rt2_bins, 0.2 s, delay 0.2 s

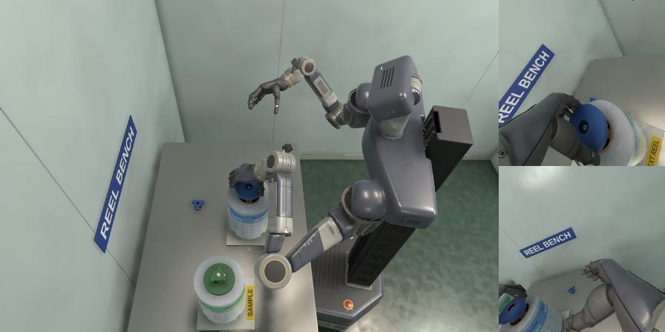R 444 -229 357, 9 87 -49, 99 -10 0, 88, tips 15 -4 124, 21 98 125, 4 99 125, -12 99 121, -28 99 105. L 433 98 291, 1 7 -100, -93 36 1, 88, tips 16 5 125, 21 -97 125, 4 -99 126, -12 -91 122, -27 -92 108. Base. Camera 288 774 1311, 12 -59 -79, -98 -21 0

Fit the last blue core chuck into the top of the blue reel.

0 128 128 128 128 128 128 20 128 128 128 128 128 128 128 128 128 128 128 128 128 128 128 128 128 124 128 128 128 59 128 128 128 128 128 128 128 128 128 128 128 128 128 128 128 128 128 128
